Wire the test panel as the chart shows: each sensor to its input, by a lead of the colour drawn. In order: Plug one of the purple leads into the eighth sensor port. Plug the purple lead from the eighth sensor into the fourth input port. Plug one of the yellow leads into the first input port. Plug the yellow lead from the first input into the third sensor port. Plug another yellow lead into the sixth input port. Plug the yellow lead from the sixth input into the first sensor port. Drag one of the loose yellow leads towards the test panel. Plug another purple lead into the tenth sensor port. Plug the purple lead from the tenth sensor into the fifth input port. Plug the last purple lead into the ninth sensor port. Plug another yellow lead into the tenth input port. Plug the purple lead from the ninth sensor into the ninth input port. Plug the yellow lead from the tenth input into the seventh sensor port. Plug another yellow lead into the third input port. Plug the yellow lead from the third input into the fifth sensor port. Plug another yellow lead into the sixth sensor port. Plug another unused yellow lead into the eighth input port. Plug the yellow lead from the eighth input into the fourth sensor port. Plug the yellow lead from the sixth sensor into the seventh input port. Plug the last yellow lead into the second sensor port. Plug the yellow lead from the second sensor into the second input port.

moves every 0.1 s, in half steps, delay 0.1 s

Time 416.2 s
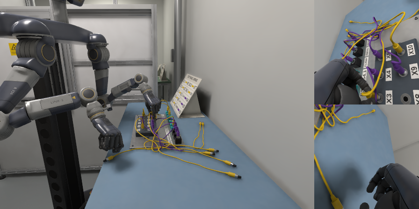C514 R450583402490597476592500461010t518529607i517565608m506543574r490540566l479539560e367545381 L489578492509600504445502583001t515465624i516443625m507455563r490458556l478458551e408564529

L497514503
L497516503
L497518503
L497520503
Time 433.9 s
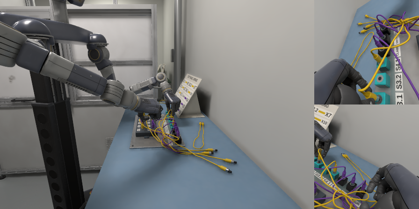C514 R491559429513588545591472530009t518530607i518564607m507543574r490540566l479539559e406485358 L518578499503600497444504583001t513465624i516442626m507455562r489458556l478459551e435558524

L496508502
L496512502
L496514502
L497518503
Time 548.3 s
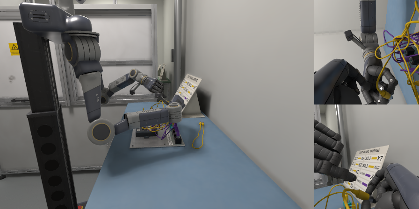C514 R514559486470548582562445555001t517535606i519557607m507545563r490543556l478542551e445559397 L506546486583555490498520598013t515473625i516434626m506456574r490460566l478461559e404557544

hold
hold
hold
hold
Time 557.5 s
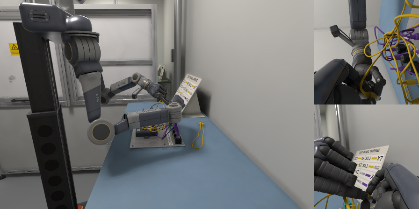C514 R514559486470548582562445555002t518534606i519557607m507545563r490543556l478542551e445559397 L510553484582557494495517598000t515464625i516442626m506456568r491460559l479461554e405557543

Lm500500497l500499498
Lm500500497r499499499
hold
hold
Lm500499499r500499499l500499499
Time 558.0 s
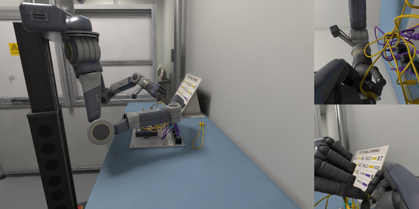C514 R514559486470548582562445555002t518534606i519557607m507545563r490543556l478542551e445559397 L510553484582557494495517598001t515464625i516442626m506455563r490458556l478459551e405557543

hold
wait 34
Rt501507497i502492495
Rt500501500i500499500
Rt500499500i500501500
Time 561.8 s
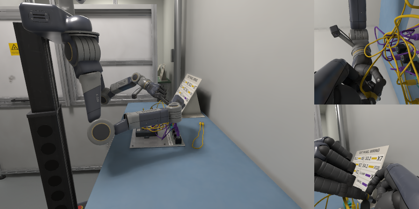C514 R514559486470548582562445555002t518534606i519557607m507545563r490543556l478542551e445559397 L510553484582557494495517598001t514464625i516442626m506455562r490458556l478458551e405557543

Rt500497501i499503500
Rt500496500i499503500
Rt500495500i499506500m500499502r500499502l500499501
Rm500499506r500498504l500499504
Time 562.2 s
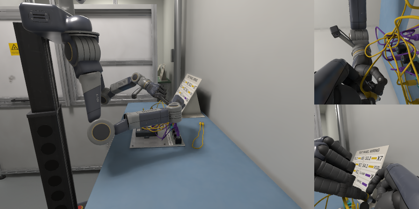C514 R514559486470548582563445555008t518530607i518561608m507545563r490543556l478542551e445559397 L509553484582557494495517598001t514464625i516442626m506455562r490458556l478458551e405557543

Rt500499499r500496505l500499503
Rm500500506r500499506l501499505
Ri500501500m500500506r500500504
R500498497r500501503l500500503
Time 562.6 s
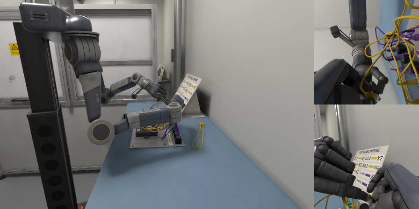C514 R514559486470548582562445555012t518528606i518565608m507544570r490540562l478540556e445559397 L510553484582557494495517598001t514464625i516442626m506455562r490458556l478458551e405557543

R508498491r500500502l500500502
R519496479t499501500i500499500r500499502l500499502
R528494466t500504499i501496499m500500499r500499500l501500500
R531490453494500498500t500501500i500499500m499500500r500500501l501500501e525482472 L494500500
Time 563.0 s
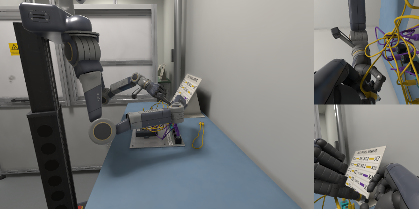C514 R517558483470548582562445555011t518528606i518565608m507544574r490540565l478539559e447558396 L510553484582557494495517598001t514464625i516442626m506455562r490458556l478458551e405557543

R524480436483504493500e517478459 L488498505
R511474427467508489500m500500501e504478450 L475496510
R497474428452510484500e498474442 L461496517500498503500
R489478434444512482500e499466438 L450494523499492510500
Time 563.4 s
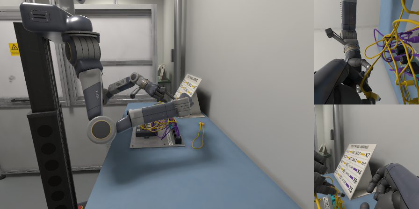C514 R522555468476564573562452562010t518529606i518564608m506544574r490540566l479539559e450554388 L506553485582558494495517598001t514464625i516442626m506455562r490458556l478458551e402558542

R483482437441512482500e505460437 L445496526500486518500
R482488439441512485500e510454440 L445498526500482527500
R482490439440512487500 L448502526500480530500
R481492440443512489500 L449504527499478531500
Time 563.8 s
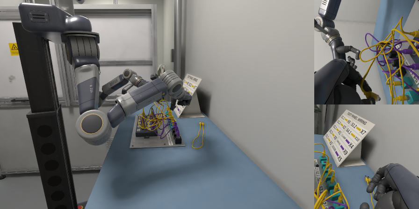C514 R520553453492592539564475573010t518529606i518565608m506544574r490540566l479539559e450546375 L494553491572569503481516597001t514464625i516442626m506455562r490458556l478458551e395561535

R479494442448510492500 L449508527496476534500
R482494444458508493500 L451510526494474534500
R485496447471506496500 L453514526492474536500
R487498454483502498500 L458518524490472539500
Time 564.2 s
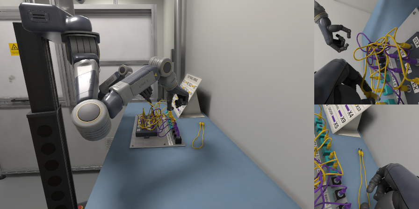C514 R517552440499600507568495573010t518529606i518565608m506544574r490540566l479539559e452536366 L484555496554583511463512592001t514464625i516442626m506455562r490458556l478458551e393562532

R491498468 L463526524487470539500
R495498482 L473534521484470539500
L484540518484472536500
R497500500 L492542512485476529500
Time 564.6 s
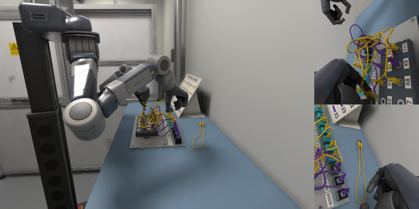C514 R515552432500600500569500573010t518529606i518565608m506544574r490540566l479539559e449534363 L475563502521597510438506578001t514464625i516442626m506455562r490458556l478458551e393562532

L496542507487482521500
L498538506492490512500
L497530503498496506500
L497522500
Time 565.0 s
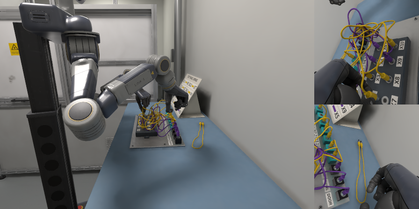C514 R515552432500600500569500573010t518529606i518565608m506544574r490540566l479539559e449535363 L475572503506600503429502570001t514464625i516442626m506455562r490458556l478458551e392563529

L499516501
L499510501
hold
hold
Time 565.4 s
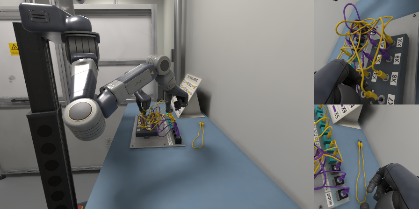C514 R515552432500600500569500573010t518529606i518565608m506544574r490540566l479539559e449534363 L475575503506600503429502570001t514464625i516442626m506455562r490458556l478458551e390563526

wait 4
L497500500499500499500
hold
hold
hold
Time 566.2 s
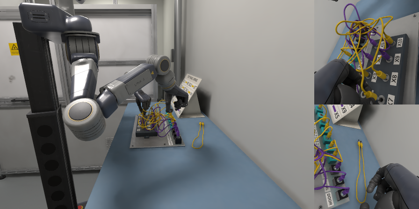C514 R515552432500600500569500573010t518529606i518565608m506544574r490540566l479539559e449534363 L475575503506600503429502570001t514464624i516442626m506455562r490458556l478458551e389563525

hold
hold
hold
hold
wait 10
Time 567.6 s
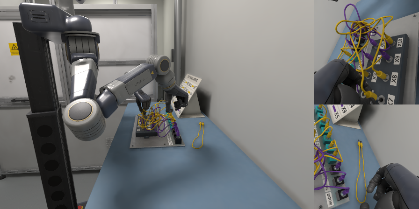C514 R515552432500600500569500573010t518529606i518565608m506544574r490540566l479539559e449534363 L475575503506600503429502570001t514464624i516442626m506455562r490458556l478458551e389563525

hold
hold
hold
hold
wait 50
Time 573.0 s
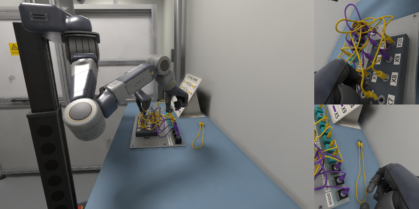C514 R515552432500600500569500573010t518529606i518565608m506544574r490540566l479539559e449534363 L475575503506600503429502570001t514464624i516442626m506455562r490458556l478458551e389563525

hold
L496500504493500499500
L496502504487500499500
L496504504
L497504503497500500500
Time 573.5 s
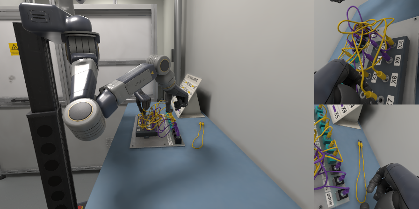C514 R515552432500600500569500573010t518529606i518565608m506544574r490540566l479539559e449534363 L475576503506600498429506570001t514464624i516442626m506455562r490458556l478458551e389563523

L497504500
L497504500
R497498500 L496508502
L497510503
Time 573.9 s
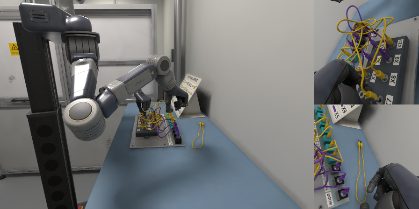C514 R515552432500600500569500573010t518529606i518565608m506544574r490540566l479539559e449534363 L475577503506600497429507570001t514464624i516442626m506455562r490458556l478458551e388564522

hold
hold
hold
L497506500
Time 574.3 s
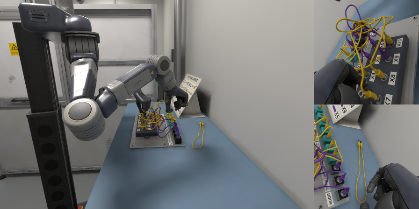C514 R515552432500600500569500573010t518529606i518565608m506544574r490540566l479539559e449534363 L474577503506600497429507570000t514464624i516441626m506455562r490458556l478458551e388564521

L496510502
L496514502
L496518502
L497520503
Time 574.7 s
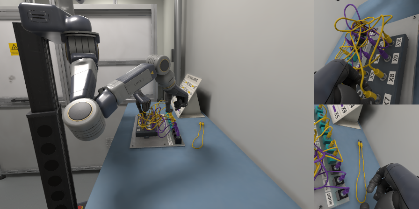C514 R515552432500600500569500573010t518529606i518565608m506544574r490540566l479539559e449534363 L474579503507600497429507570000t513463624i516441626m506455562r490458556l478458551e387564519

L497522503
L499520501
L499518501
hold
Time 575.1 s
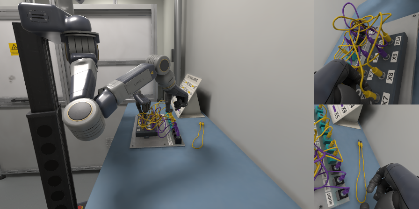C514 R515552432500600500569500573010t518529606i518565608m506544574r490540566l479539559e449534363 L474580503507600497429507570000t513463624i516441626m506455562r490458556l478458551e386564517

L499518501
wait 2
L497510500
L497504500t505474489r500499500
Lt504482493i504520492m500500502r500500502l500501501
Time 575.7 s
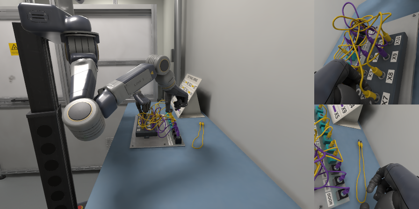C514 R515552432500600500569500573010t518529606i518565608m506544574r490540566l479539559e449535363 L474580503507600497429507570000t513463624i516441626m506455562r490458556l478458551e386564517

Lt503496498i501506497m500501506r500502506l501502505
Lt502506500i499496499m500503508r500502505l501502508
Lt501507500i498494499m500501508r500501507
Lt501507500i498495500
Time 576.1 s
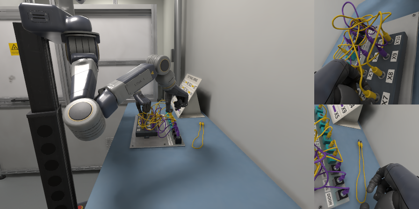C514 R515552432500600500569500573010t518529606i518565608m506544574r490540566l479539559e449534363 L474581503506600497429507570004t515466624i516439625m506457570r490459561l479461557e386564518

Lt500504500i498496500m500500502r500500502l500500502
Lt500501500m500500502r500500502
L499496501i499499500r500500501
L499488501
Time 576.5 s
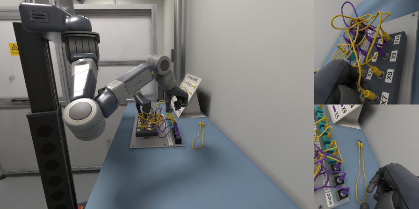C514 R515552432500600500569500573010t518529606i518565608m506544574r490540566l479539559e449534363 L474581503506600497429507570011t515471624i515435625m506457573r490460565l479461560e386564517

L497476500
L497454500i500501500e519496551
L496434504e530492575
L494420522500496500500i500502500e538486584
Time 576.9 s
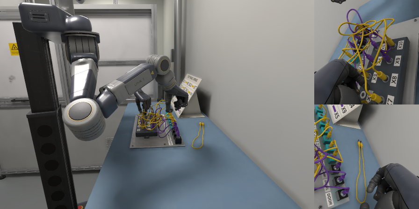C514 R515552432500600500569500573010t518529606i518565608m506544574r490540566l479539559e449534363 L474573503506600497429506570011t515471624i515434625m506457574r490460566l479461560e388563524

L490414542499488501500e540482581
L484424569500474503500
L479444593500462503500
L478464606502456504500
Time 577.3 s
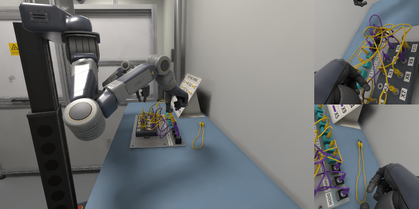C514 R515552432500600500569500573010t518529606i518565608m506544574r490540566l479539559e449535363 L472556515506600498420505559010t515471624i515436625m506457574r490460566l479461560e396560540

L477476611500452506500
L479486615500452506500
L477494616502456504500
L479498612502462504500e486492519
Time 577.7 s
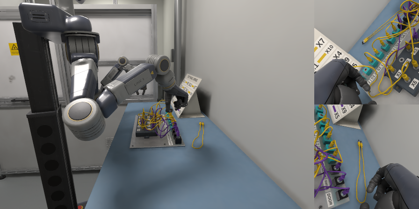C514 R515552432500600500569500573010t518529606i518565608m506544574r490540566l479539559e449534363 L468551540502600500404503527010t515471624i515436625m506457574r490460566l479461560e394559542

L478500603502470504500e486490525
L481502588500480503500
L486502567500488500500
L490502547
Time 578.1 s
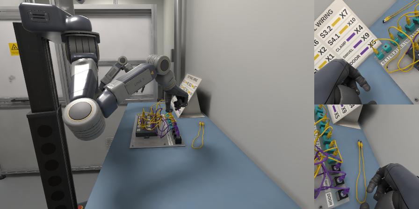C514 R515552432500600500569500573010t518529606i518565608m506544574r490540566l479539559e449534363 L464552561500600499400500507010t515471624i515436625m506457574r490460566l479461560e391558547

L492500530
hold
L497500503
hold
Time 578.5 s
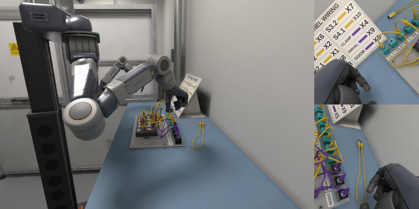C514 R515552432500600500569500573010t518529606i518565608m506544574r490540566l479539559e449534363 L463552566501600500400501506010t515471624i515436625m506457574r490460566l479461560e390557548

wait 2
Lt500504501i500494501
Lt500516503i499480503
Lt500530501i500470501
Lt500534498i500468497
Lt500525496i501479495
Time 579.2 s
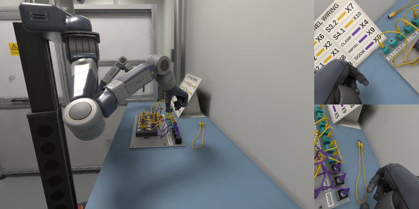C514 R515552432500600500569500573010t518529606i518565608m506544574r490540566l479539559e449534363 L463552567501600500400501506028t515481626i514421628m506457574r490460566l479461560e390557548

hold
hold
hold
hold
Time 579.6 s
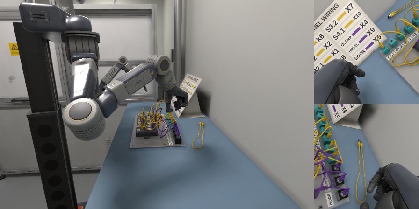C514 R515552432500600500569500573010t518529606i518565608m506544574r490540566l479539559e449534363 L463552567501600500400501506069t515512623i515399625m506457574r490460566l479461560e390557548

Rt500500501i500501502
Rt500496506i498507509
Rt501484516i497521517
Rt501469517i498533514
Rt500466509i500528505
Rt498476501i501514499
